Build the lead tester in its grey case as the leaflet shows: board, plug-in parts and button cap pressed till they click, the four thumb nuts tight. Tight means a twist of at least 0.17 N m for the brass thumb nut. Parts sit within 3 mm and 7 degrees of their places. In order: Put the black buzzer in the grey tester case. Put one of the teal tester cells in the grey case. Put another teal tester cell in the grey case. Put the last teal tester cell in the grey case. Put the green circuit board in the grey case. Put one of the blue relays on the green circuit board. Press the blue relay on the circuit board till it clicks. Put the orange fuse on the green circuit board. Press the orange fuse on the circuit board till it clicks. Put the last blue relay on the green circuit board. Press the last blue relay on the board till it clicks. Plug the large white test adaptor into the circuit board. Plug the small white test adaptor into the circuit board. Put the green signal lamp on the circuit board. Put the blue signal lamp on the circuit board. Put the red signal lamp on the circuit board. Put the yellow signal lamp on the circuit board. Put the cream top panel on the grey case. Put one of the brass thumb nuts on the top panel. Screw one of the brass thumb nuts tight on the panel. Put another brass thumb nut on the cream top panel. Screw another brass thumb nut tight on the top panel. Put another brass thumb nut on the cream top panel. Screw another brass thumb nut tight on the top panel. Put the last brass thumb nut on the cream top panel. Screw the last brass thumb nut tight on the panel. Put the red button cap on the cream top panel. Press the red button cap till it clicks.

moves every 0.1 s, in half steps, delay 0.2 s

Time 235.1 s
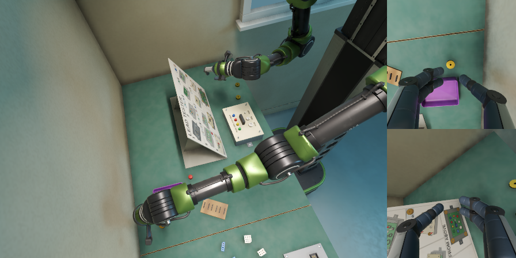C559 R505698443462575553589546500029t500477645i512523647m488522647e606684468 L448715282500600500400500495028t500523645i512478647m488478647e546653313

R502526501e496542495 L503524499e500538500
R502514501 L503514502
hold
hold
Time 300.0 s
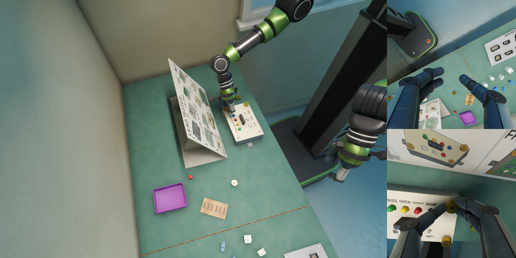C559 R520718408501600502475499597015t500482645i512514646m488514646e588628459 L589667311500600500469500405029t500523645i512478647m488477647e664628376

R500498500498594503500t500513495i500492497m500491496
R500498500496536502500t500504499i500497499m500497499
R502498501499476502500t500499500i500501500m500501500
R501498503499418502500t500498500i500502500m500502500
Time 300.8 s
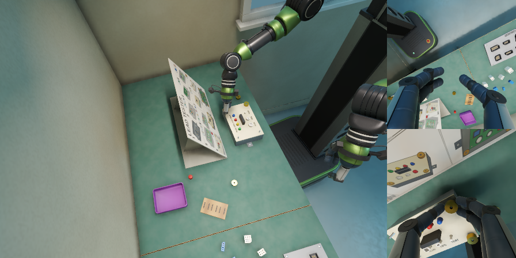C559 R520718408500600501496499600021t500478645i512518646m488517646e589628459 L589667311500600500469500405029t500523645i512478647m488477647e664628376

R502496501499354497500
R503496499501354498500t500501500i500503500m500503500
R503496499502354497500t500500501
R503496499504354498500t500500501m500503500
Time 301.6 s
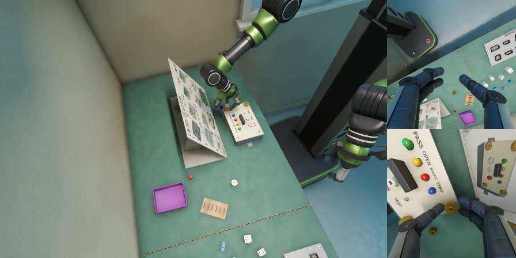C559 R519718408499600499402499480027t500477646i512521647m488521646e565616442 L589667311500600500469500405029t500523645i512478647m488477647e664628376

R502496501503354499500
R502498501502354501500
R502498501502354501500
R503498502501354503500
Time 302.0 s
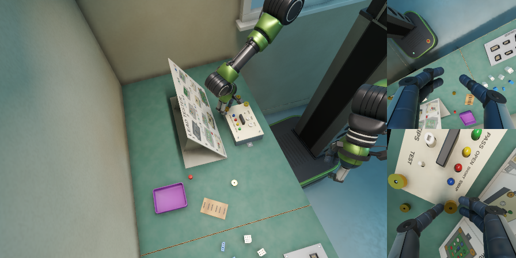C559 R519718408500600499452500413027t500477645i512521647m488521646e570617438 L589667311500600500469500405029t500523645i512478647m488477647e664628376

R503498502501354503500
R503498502501354503500
R502498501501354503500
R502498501499354502500
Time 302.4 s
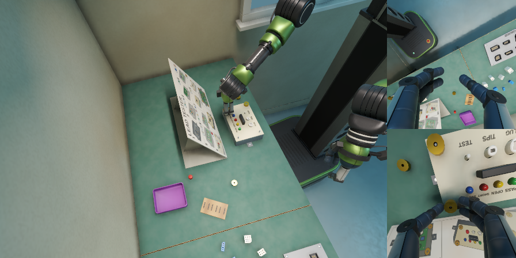C559 R520718408501600499535499406027t500477645i512521647m488521646e584624446 L589667311500600500469500405029t500523645i512478647m488477647e664628376

R502500501499356502500
R502500501498364503500
R501498503496374502500
R499498502496386502500t500508500i500495500m500492500
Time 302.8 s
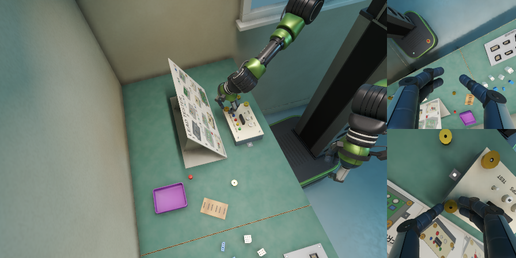C559 R520718408502600501594499466027t500477645i512521647m488521646e595628457 L589667311500600500469500405029t500523645i512478647m488477647e664628376

R500498500496402502500t500510500m500491500
R498498499496426502500t500499500i500495500m500496500
R500498500496458502500t500498499i500495500m500496500
Ri500495500m500501500
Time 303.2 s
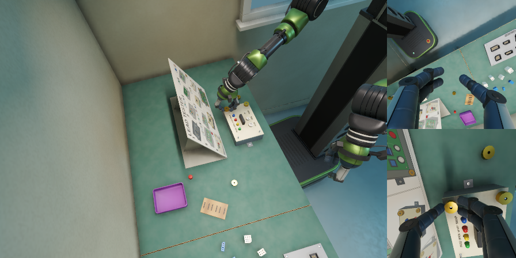C559 R520718408501600501595499531019t500481646i512518647m488515647e599629462 L589667311500600500469500405029t500523645i512478647m488477647e664628376

Rt500506499i500498499m500498499
Rt500513496i500494497m500493497
Rt500518494i500489495m500488496
R502500501500514500500t500512496i500491497m500491497
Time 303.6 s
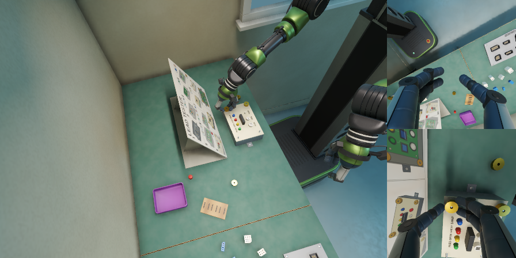C559 R520718408500600500591500542018t500480645i512516647m488515646e600630463 L589667311500600500469500405029t500523645i512478647m488477647e664628376

R503498502500540500500i500491497
R504498500500570500500
R504498500500594500500t500512496m500490497
R503498499500610500500t500514494i500490496m500490496
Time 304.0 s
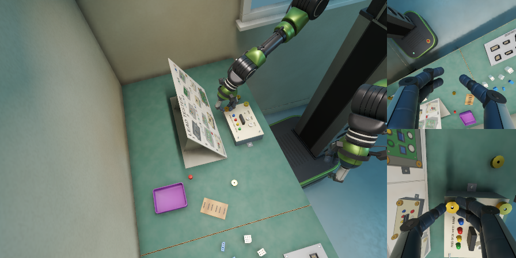C559 R519718408500600500595500530015t500482645i512515646m488514646e599629462 L589667311500600500469500405029t500523645i512478647m488477647e664628376

R503500499502624501500t500516494i500489496m500489496
R503500499502636501500t500517493m500489495
R503498499502644501500
R501498498502646501500
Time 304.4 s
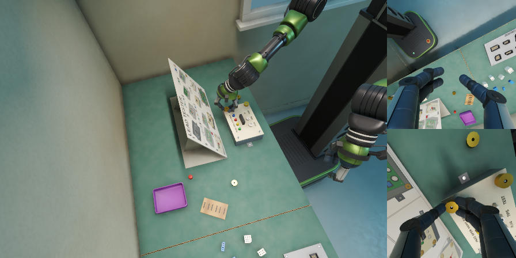C559 R519718408501600499594499466015t500482645i512514646m488514646e593628455 L589667311500600499469499405029t500523645i512478647m488477647e664628376

R501498498501646498500
R501498498501646498500
R501498498501646498500
R501498498501646498500
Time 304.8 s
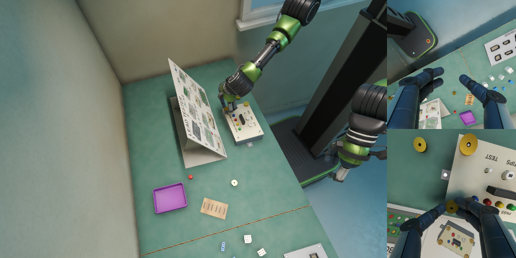C559 R520718408499600499536499407015t500482645i512514646m488514646e581623444 L589667311500600499469499405029t500523645i512478647m488477647e664628376

R501498498501646498500
R500496500499648497500
R500496500499648497500
R500498500498648499500
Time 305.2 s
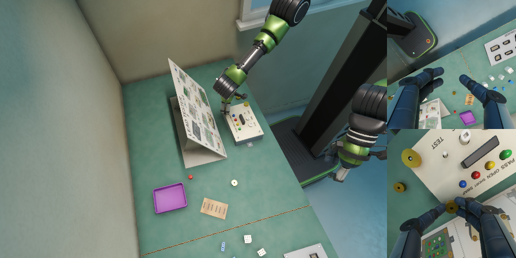C559 R520718408499600500452499412015t500482645i512514646m488514646e568616438 L589667311500600500469499405029t500523645i512478647m488477647e664628376

R500498500498646499500
R500498500498646499500
R500498500498648499500
R500498500498648499500
